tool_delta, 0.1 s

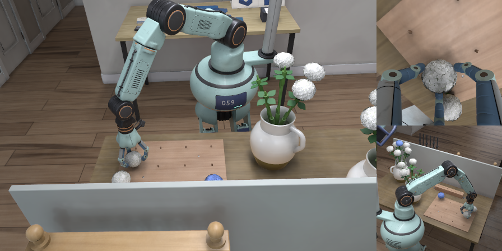R -276 882 905, 0 100 0, 48 0 -88, 65, tips 0 -40 146, 35 21 146, -36 20 146. Base. Camera 930, -4 63 78, 100 6 0

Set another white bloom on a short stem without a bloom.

R500500485500500500485t500506499i492495498m508495498 B500500500
